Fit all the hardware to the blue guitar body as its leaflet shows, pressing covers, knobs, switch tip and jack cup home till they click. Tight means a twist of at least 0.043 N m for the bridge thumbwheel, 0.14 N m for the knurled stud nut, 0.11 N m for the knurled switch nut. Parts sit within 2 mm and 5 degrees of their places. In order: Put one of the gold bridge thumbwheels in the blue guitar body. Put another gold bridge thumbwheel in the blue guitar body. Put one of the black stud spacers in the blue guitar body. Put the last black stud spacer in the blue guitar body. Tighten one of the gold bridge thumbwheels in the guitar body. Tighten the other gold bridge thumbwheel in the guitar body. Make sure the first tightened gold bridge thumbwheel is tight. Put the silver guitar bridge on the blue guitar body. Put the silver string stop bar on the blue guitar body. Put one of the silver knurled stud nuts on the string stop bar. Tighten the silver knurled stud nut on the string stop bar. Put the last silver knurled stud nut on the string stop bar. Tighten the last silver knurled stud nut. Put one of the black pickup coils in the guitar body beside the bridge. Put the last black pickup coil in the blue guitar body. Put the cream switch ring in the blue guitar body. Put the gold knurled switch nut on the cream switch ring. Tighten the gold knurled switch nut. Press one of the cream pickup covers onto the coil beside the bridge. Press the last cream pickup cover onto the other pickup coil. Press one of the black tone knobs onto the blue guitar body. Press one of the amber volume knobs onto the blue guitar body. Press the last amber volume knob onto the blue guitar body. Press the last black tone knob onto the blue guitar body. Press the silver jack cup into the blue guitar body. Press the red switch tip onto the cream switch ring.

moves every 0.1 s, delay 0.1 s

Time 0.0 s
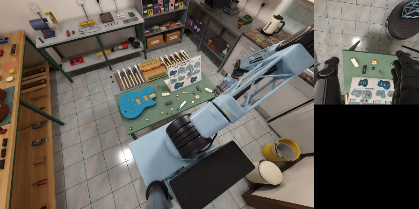C560 R651724419500600500412500453152t500408676i530590678m500590678r470590678e627567347

hold
Ri500503499r500503499
Ri500513494r500513494
Ri500520490r500520490
Ri500528483r500528483
Ri500522485r500522485
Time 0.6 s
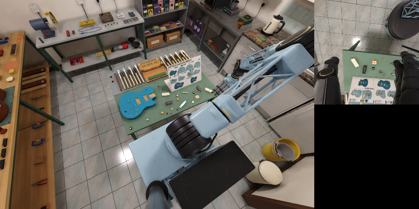C560 R650724419500600500412500453152t500408676i530610669m500590678r470610669e627567347

Ri500512491r500512491
Ri500506494r500506494
hold
hold
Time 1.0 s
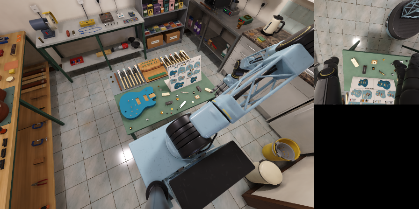C560 R650724419500600500412500453152t500407676i530621660m500590678r470621660e627567347

R498498500500501500500t500504500m500497500
R494495501500503500500t500507500m500493500
R483495504500509501500t500510500m500490500
R468498507500516501500t500511500m500490500
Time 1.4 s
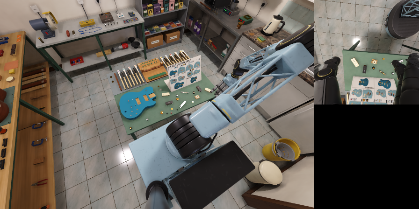C560 R648723420499600500409499458145t500414676i530619662m500583679r470619662e625566348

R452504510499524502500t500510499m500490499
R440508512499531502500t500508499m500490499
R434513513499534502500t500506499m500490499
R433518513500534502500t500506500m500489500
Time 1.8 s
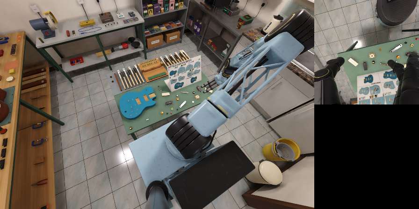C560 R625726425497600500400497497122t500425676i530619662m500570678r470619662e613561361

R437527512500532503500t500507500m500489500
R443535511500530503500t500508500m500494500
R457541508500522502500t500508500m500495500
R473542505501513501500t500509500
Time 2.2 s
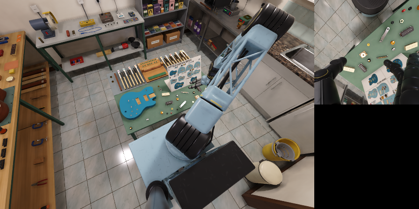C560 R602740429494600502408494538105t500432676i530619662m500560678r470619662e599566377

R488536502501505500500t500500501m500493500r500505495
R497525499t500511501i500503498m500477499r500503498
R500513500500500500500t500499500i500506495m500500501r500506495
Rt500503499m500506500
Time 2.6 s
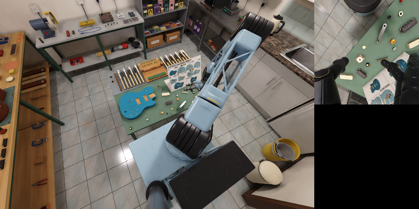C560 R599751429494600502410493542084t500439677i530621660m500546678r470621660e598575383

Rt500503499m500510500
Rt500502499m500505499
Rm500502500
R500503500
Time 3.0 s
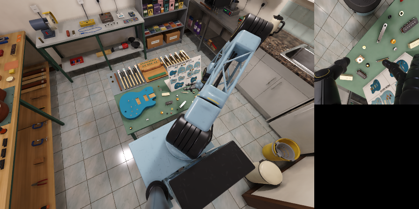C560 R599751429494600502410493543094t500440676i530625657m500557678r470625657e598575383

R500509500e500509500
R500518500e500518500
R499525499e500524500
R499528500e501527501
